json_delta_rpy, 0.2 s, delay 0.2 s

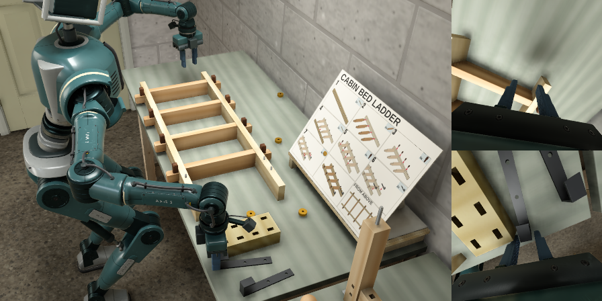R 249 -689 29, 0 0 -100, -22 -98 0, 31. L 460 220 113, 0 0 -100, 97 25 0, 39. Base. Camera 2 -1429 964, 28 75 -60, 94 -35 0

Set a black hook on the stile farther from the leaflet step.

{"right": {"grip": 0.00}}
